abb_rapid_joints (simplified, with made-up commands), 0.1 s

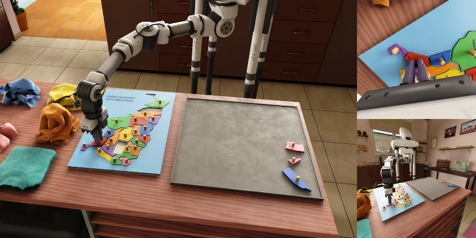R joints 44 94 -109 47 -74 78 87, 879 -258 813, 1 -1 -100, -100 -7 -1, 9. Torso joints 604. Base. Camera 1534 376 1631, -70 -32 -64, -41 91 1
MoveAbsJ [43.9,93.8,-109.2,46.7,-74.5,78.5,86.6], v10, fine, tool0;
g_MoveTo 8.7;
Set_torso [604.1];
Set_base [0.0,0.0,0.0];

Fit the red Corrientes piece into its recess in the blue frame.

MoveAbsJ [43.9,93.6,-109.2,46.6,-74.6,78.4,86.6], v10, fine, tool0;
g_MoveTo 0.0;
Set_base [0.1,-0.2,0.0];
